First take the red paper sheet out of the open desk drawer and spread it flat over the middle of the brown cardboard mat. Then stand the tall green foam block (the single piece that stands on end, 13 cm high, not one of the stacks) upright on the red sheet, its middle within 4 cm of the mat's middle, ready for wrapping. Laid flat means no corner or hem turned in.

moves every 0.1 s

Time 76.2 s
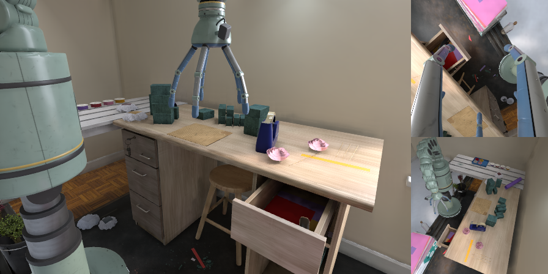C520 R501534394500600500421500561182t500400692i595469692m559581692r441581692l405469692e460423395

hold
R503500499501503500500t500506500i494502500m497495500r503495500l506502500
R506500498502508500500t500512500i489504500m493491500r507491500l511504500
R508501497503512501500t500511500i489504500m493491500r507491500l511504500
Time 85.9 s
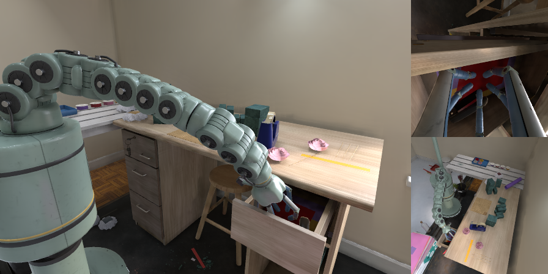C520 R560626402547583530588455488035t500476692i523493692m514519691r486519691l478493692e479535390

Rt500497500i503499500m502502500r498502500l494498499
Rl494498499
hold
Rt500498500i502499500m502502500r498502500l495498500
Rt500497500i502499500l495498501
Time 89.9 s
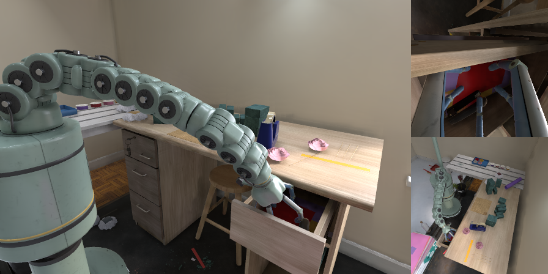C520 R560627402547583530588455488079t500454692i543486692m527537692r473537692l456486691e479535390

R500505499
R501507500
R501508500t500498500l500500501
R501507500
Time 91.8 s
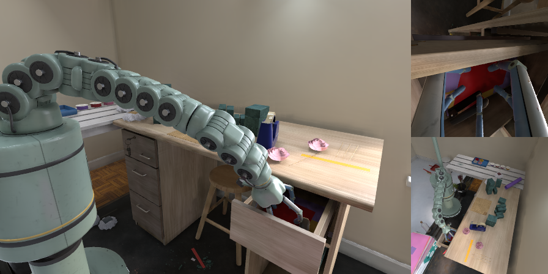C520 R560628402546583530589456487071t500458690i539487691m525534691r476533691l461487691e479537390

Rt500516497i478507495m487482495r513482495l523507495
Rt500517497i477507494m486481494r514481494l524508494
R501503500t500494502i509497502m504506502r495506502l491497502
hold
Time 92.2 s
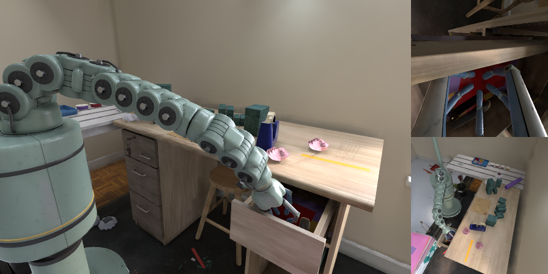C520 R561629402546583531589455487046t500470689i527491689m517523689r483523689l474491689e479540390

R500499500500500500500t500488503
Rt500490502i505498501
Rt500491502l493498501
Rt500491502l493498502
Rt500490502l493498502
Rt500490502l493498502
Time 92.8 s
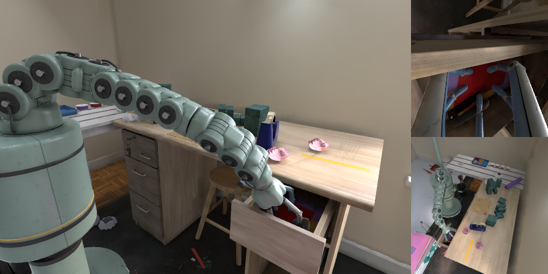C520 R561628402547583531588455487064t500464691i538488691m523532691r477532691l465489691e479539390

R499501500t500490502l493498502
R499499500t500498501i497501500m498498500r502498500l499500501e501493497
R499499500t500503499i495502499m497496499r503496499l504501499
R499499500t500510498i488504498m493490498r507490498l513504497
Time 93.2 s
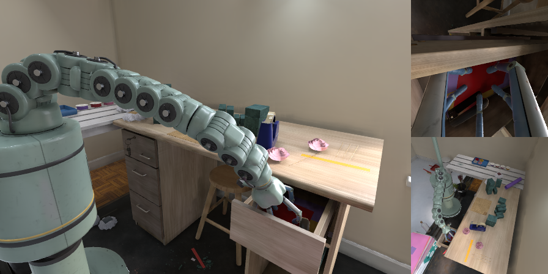C520 R560628402546583531589456487062t500462691i535489691m522530691r478530691l464488692e480537389

Rt500516496i482506495m489484495r511484495l521507494
Rt500513497i484505496m490486496r510486496l518506495
Rt500493502i509497503m505507503r495507503l490497503
hold
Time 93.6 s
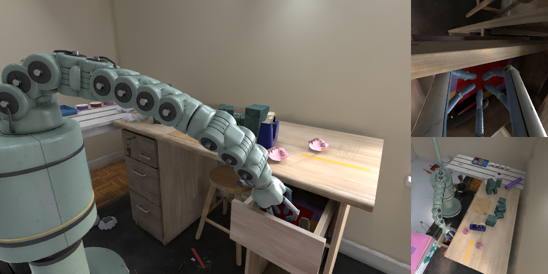C520 R560628402546583531589456487032t500475688i521493688m512517688r488517688l481494687e480536389

Rt500489503
R500500500t500500501i499500501m499499501r501499501l501500501
R500500499500501500500t500504500i495502500m497496500r503496500
R501500499500502500500t500505500i494502500m497495500r503495500l505502500
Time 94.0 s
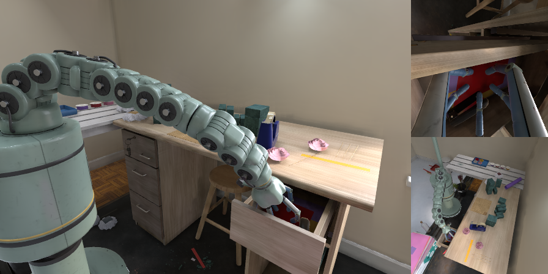C520 R560628402546583530589456486051t500467691i530490692m518525692r482525692l470490692e480536389

R502500499500504501500t500505500i494502500m496495500r504495500l505502500
R502501498499505501500t500505500i494502500m497495500r503495500l505502500
R502501498499506501500t500505500i494502500m497495500r504495500l505502500
R501501497500506501500t500505500i494502500m496495500r504495500l505502500
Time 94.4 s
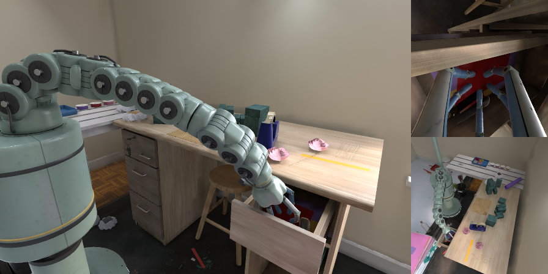C520 R562628401548584527588456481037t500473691i523492692m514519692r486519692l476492692e480536391

R501502498500506501500t500505500i494502500m497495500r503495500l505502500
R502502497499507501500t500505500i494502500m496495500r504495500l505502500
R503502498499508502500t500505500i494502500m496495500r504495500l505502500
R504501496499508502500t500505500i494502500m496495500r504495500l505502500
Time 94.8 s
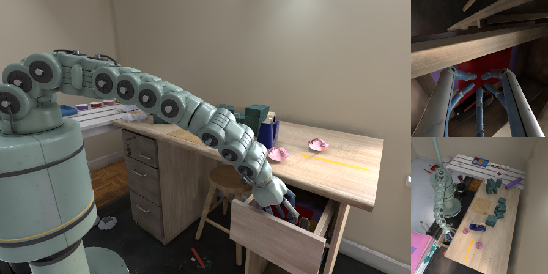C520 R562628399548585522586458472022t500480691i516495692m510513692r490513692l482494692e480535393

R504502496499508501500t500505500i494502500m496495500r504495500l505502500
R504503497499509501500t500505500i494502500m496495500r504495500l505502500
R504503496499509501500t500505500i494502500m496495500r504495500l505502500
R504502495499509501500t500505500i494502500m496495500r504495500l505502500e502500505
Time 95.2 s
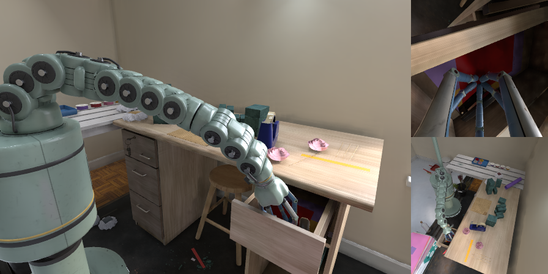C520 R564630397548586515583460462008t500487691i509497692m505507692r495507692l489496692e480538396

R504502496499510502500t500505500i494502499m496494499r504495499l505502500e503502505
R504501496499510502500t500505500i494502499l506502500e502503507
R503501497499507501500t500505500l506502499e501502505
Rt500506500l507502499
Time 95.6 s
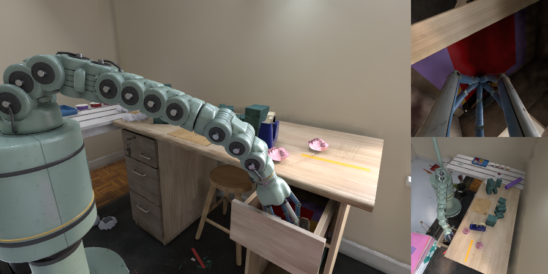C520 R565631395548588507579461452004t500491692i507498693m505507693r496506693l492497693e481539398

Rt500507499
R500500500t500506497i490503496m493491496r506492496l509503496
Rt500507496i489504495m493490495r507490495l511504495
R500502500
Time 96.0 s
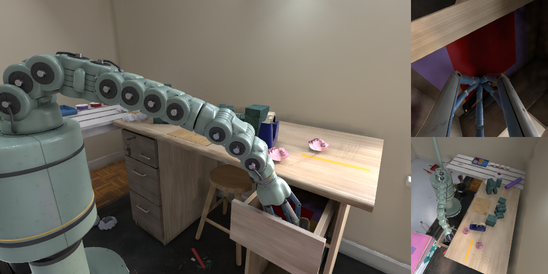C520 R565631395548587507578461452002t500492692i506498693m504506693r496506693l493498693e481539398

R500505500r507491496
R500508500
R500509500t500510496i484505493m489485493r510486493l514505494
R499510500t500515494i476508489m485480489r514480489l521507490
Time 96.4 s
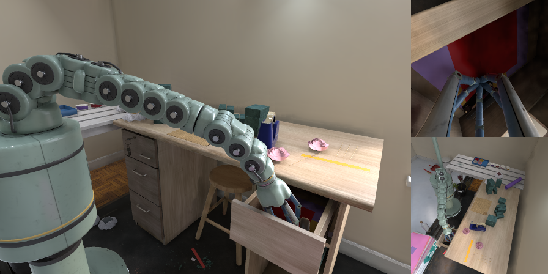C520 R566632395548587507578461452001t500494691i506498693m504505693r496505693l494498692e481540398

Rt500516493i475508487m484478487r515479487l523507489
R499508501i475508488r515479488
R497508502500499501500
R495508504500498501500t500515494
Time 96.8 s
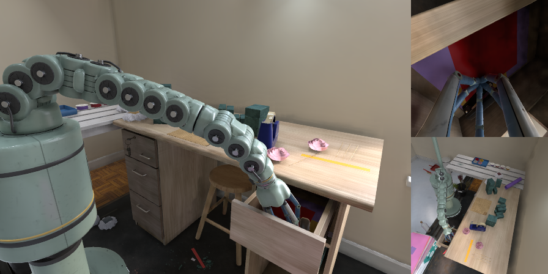C520 R566632395549587507578460452000t500494691i505498693m504505693r496505693l495498692e481540398

R493508505500497502500
R492508506500496502500
R492508505500496502500
R492508505500496502500
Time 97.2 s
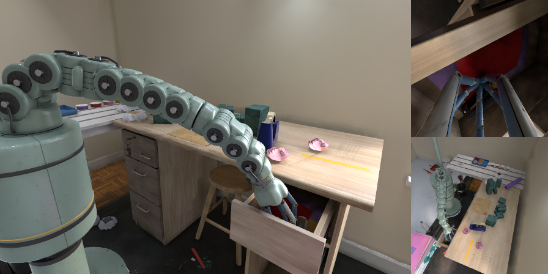C520 R564632397548587509581460456000t500494691i506498693m504505693r496505693l495498692e481537398

R492508505500495502500
R491509505500494503500
R491509505500494503500
R492509505501495502500
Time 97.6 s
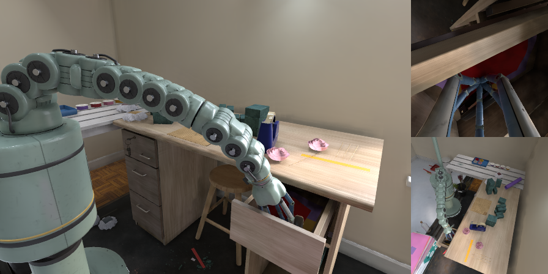C520 R562632398546588512584461463000t500495691i506498693m504505693r496505693l495498692e481535396

R494509504501497502500
hold
hold
R499509500500502501500
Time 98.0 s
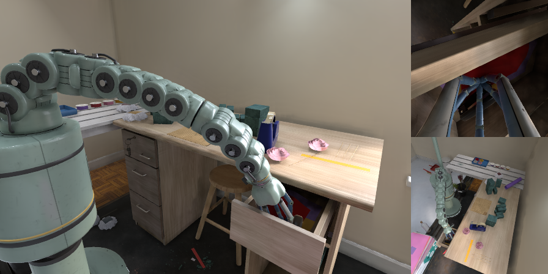C520 R561632399546588513585461463000t500495691i506498693m504505693r496505693l495498692e481535396

R502509498500505501500
R504509496500507500500
R506509495500507500500
R505509495500506500500
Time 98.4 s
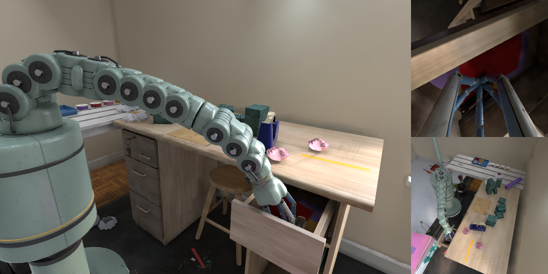C520 R563632397547588509581461456000t500494691i506498693m504505693r496505693l495498692e481537398

R505509494500505500500
R505509493500504500500e501516496
R505509493e500516494
R502507495e499509496
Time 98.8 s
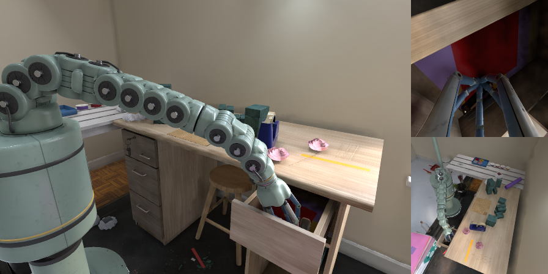C520 R566632395548587507579461452000t500494691i506498693m504505693r496505693l495498692e482540397

R500503499500501500500
R499500499
R498497500
R498496500t500514494i478507489m486481489r513482490l520506491
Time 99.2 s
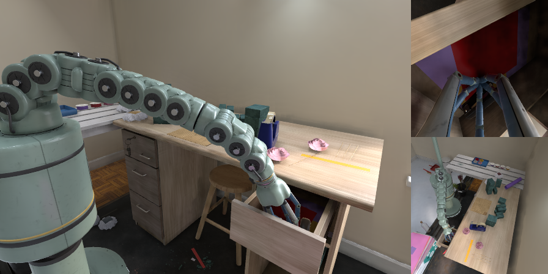C520 R565631395548587507578461452000t500494692i505498693m504505693r496505693l494498692e482538397

Rt500512495i480506491m488483491r512484491l518506492
Rt500514494i478507489m486481489r513482489l520507490
Rt500515493i476508488m485480488r514480488l522507489
Rt500516493r515480488l523508489
R500499501500499500500t500524488i466511480m479470480r521471480l534511481
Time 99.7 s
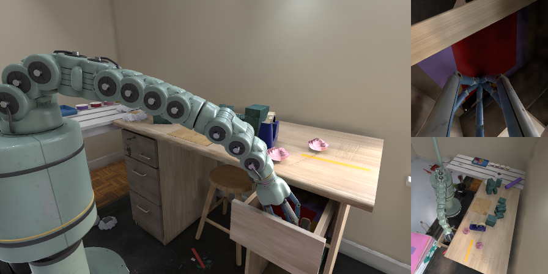C520 R565631395548587507578461452000t500494692i505498693m504505693r496505693l494498692e482537397

R499496501500497500500t500532482i455515470m472461470r528462470l544514471
R499495501500495499500t500528484i460513473m474465473r525465474l539513475
R499497501501495499500t500514492i478507486m485480486r514480486l521507487
R498499502501495499500t500497498i500500496m498498496r501498496l500500497
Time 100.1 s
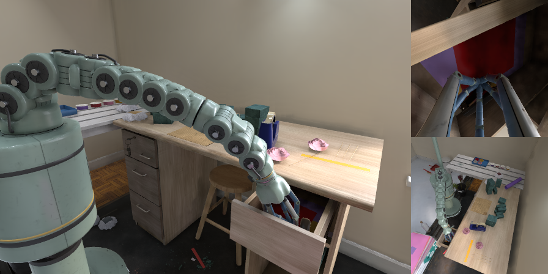C520 R565629396549587510580460456000t500495690i505498692m503505693r497505692l495498692e482535395

R498499503500495499500t500492501i509497499m503504499r497505499l492497500
R498498503500495499500t500494501i507498500r498503500l493498501
R498498503501495499500t500492501i509497501m504505500r496505501l492497501
R498498503501495499500t500494500m504505500r496505500l493498500
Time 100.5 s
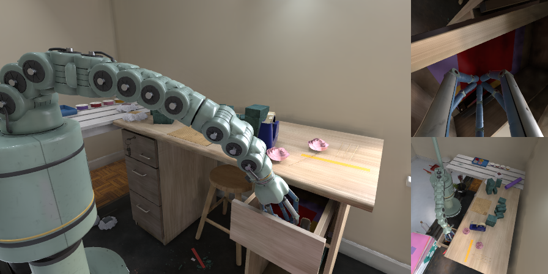C520 R564628397549586514583459462011t500486691i514496691m507509692r494509691l487496692e481533393

R498499504501495499500t500494500i506498500m504505500r496506500l494498500
R498499504501495499500m503504500r497504500
R497499503501495499500t500496500i504499500m503504500r497504500l497499500
R497500504501495499500t500495500i505498500m504505500r496505500l495498500
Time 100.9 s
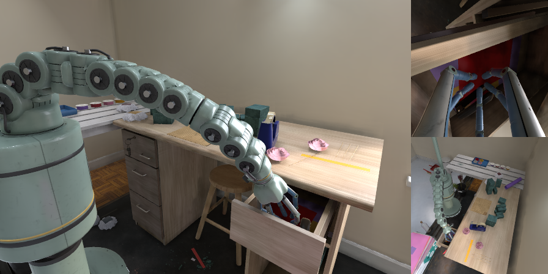C520 R563628399550585518584457467026t500480691i520494691m511515692r489515691l481494692e481531390

R497500504501495499500i504499500l496499500
R498499503500495499500t500496500i504499500m503504500r497504500l496499500
R499498503500495499500t500497501m502503500r498503500l497499500
R499498503501494499500t500495501i505499500m503505500r497505500l495498500
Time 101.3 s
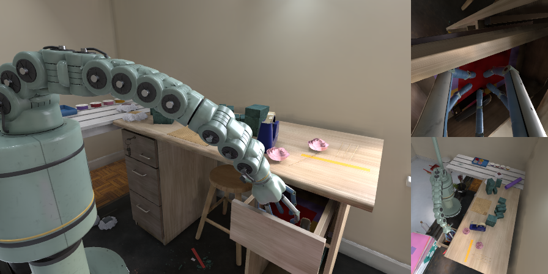C520 R562627401549584522586456474038t500474691i525492692m515520692r485520691l476492692e480531388

R498498502501495499500t500496500
R498499502501495499500t500496500i504499500m503504500r497504500l496499500
R499499503501495499500t500497500i503499500m502503500r498503500l497499500
R500499501501495499500t500496500i504499500m503504500r497504500l496499500
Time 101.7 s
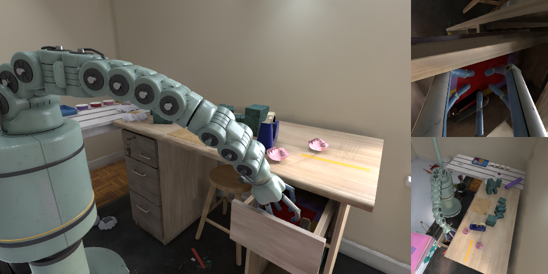C520 R562626402549583526587455479049t500469692i529490692m518525692r482525691l471490692e480531386

R499498500500495499500t500496500i504499500l496499500
R500499499500495499500t500496500i504499500m502503500r498503500l496499500
R500500499501495499500t500496500i504499500m502503500r498503500l496499500
R500502500501496499500t500496500i504499500m503504500r497504500l496499500
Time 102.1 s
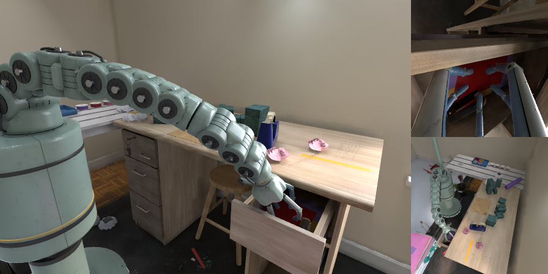C520 R561626402548583530588454486059t500464692i534489692m521529692r479529692l466489692e479533383

Rt500495500i505499500m503504500r497504500l496499500
Rt500497500
hold
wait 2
R500500500t500497500i502499500m502502500r498502500l497499500
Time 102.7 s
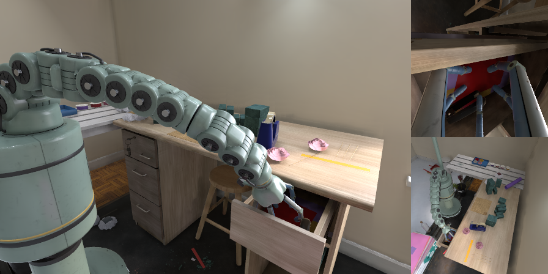C520 R561626402548582531588454487068t500460692i539487692m524533692r476533692l462488692e479534382

R500501500
hold
hold
Rt500497500i504499500m502503500r498503500l497499500
hold
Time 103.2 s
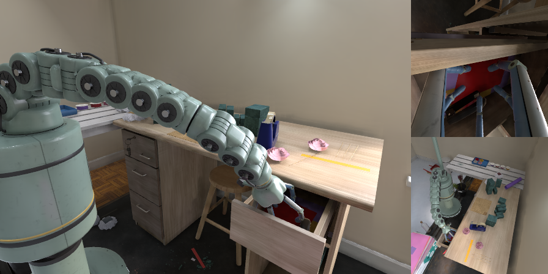C520 R561627402548582531588454487077t500455692i542486692m526536692r474536692l458486692e479534382

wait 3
Rl499500500
hold
hold
R500502500
R500507500
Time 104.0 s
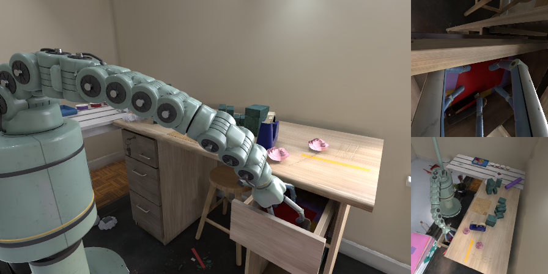C520 R561627402548582531588454487079t500455691i544486692m527537692r473537691l456486692e479535382

R500510500
R500512500
R500512500t500497501
R500510500t500495501l497499501
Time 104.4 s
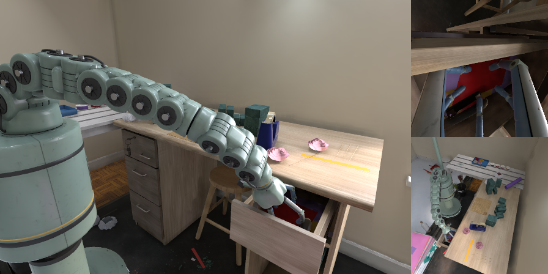C520 R562628402548582531588454487077t500458690i544486692m527537692r473537691l459487690e479536383

Rt500494501l496499501
Rt500493502l495498502
R499511500t500492502
Rl494498502
R499511501501499500500t500491502l493498502
Rt500490502
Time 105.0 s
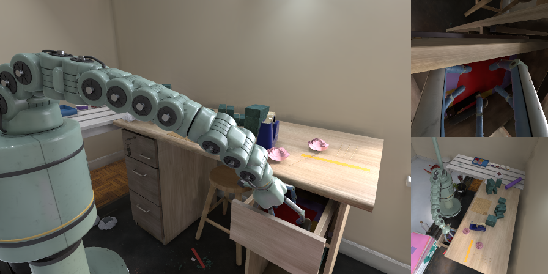C520 R562628402547582532588455487077t500458691i544486692m527537692r473537691l459487691e479537383

R499511501t500489502l492497502
Rt500488502l491497502
hold
R499512501t500489502i498501500m499499500r501499500l492497503
Rt500488502
R499513501t500495502i497501500m498498500r502498500l497499502
Rt500501500i495502499m497495499r503496499l503501500
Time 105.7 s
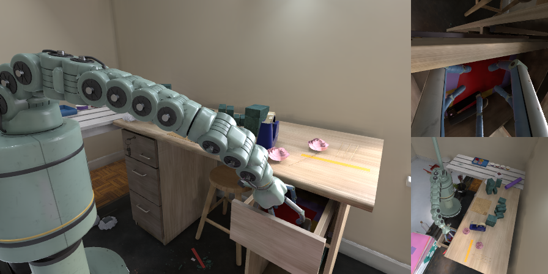C520 R562627402547582531588454487076t500457691i542486692m526536692r474536692l459487691e479537383

R499514502t500507499i489504498m493490498r507490498l511503498
Rt500509499i488504498m492489498r508489498l513504498
Ri492503499m495493499r505493499l507502500
Rt500500502r502497500
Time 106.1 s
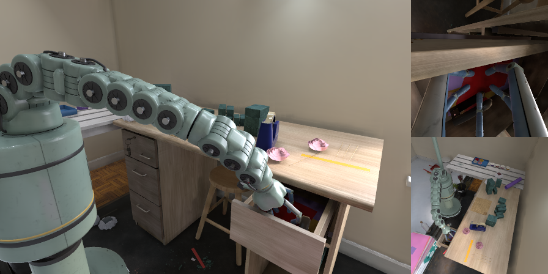C520 R561630402547583532588455487049t500471689i530490690m518525690r482525690l472491689e479539383

R500507501t500499502
R500507501500500499500t500496502i502499501m501501501r499501501l497499502
Rt500491502i505498501m503505501r497505501l492497502
Rt500488503i508498502m505507502r495507502l489496503
